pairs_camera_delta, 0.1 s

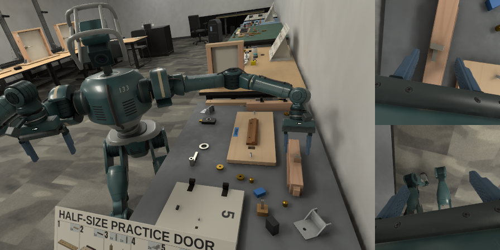R -433 93 723, 14 87 48, -98 20 -6, 110. L 418 98 857, -2 100 9, -93 -5 36, 64. Base. Camera 1378, -14 -87 -48

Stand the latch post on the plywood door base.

R: position x=+0 y=+0 z=+0 | L: position x=+1 y=+23 z=+8 rotation rx=+0.1 ry=-0.4 rz=+0.1 | base forward=+0 left=+0 turn_left=+0.0
